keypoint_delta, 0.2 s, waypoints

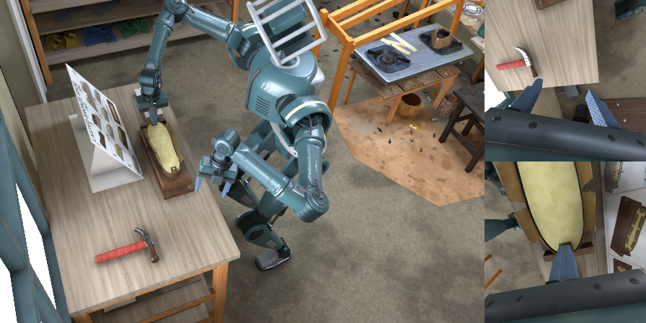R -249 1361 1324, 1 100 1, -92 1 -40, 0. L -16 1230 904, -20 98 -9, 98 20 -5, 75. Base. Camera 1476, 5 77 64, 100 -7 0

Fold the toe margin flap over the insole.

R499466504519499505480500495 L464525491470493483522504507 B500500500
